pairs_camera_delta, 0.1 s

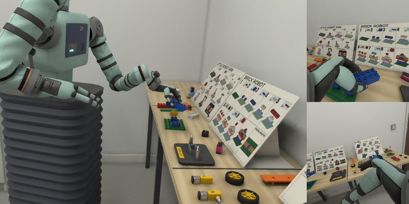R -187 -9 703, 32 32 89, 90 18 -39, 81, tips 13 -10 103, 18 89 104, 3 90 105. L 100 8 1192, 42 87 -26, -72 15 -67, 28, tips 13 -18 104, 18 -58 106, 4 -59 106. Base. Camera 464, 7 -96 -28

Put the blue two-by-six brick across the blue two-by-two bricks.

R: position x=+1 y=+0 z=+1 rotation rx=-0.1 ry=+0.0 rz=+0.0 thumb thumb_x=+0 thumb_y=+0 thumb_z=+0 | L: position x=+1 y=+0 z=+1 rotation rx=+0.0 ry=+0.0 rz=+0.1 grip=-15 thumb thumb_x=+0 thumb_y=-8 thumb_z=-1 index index_x=+0 index_y=+5 index_z=-1 middle middle_x=+0 middle_y=+3 middle_z=-1 | base forward=-8 left=+60 turn_left=-5.5
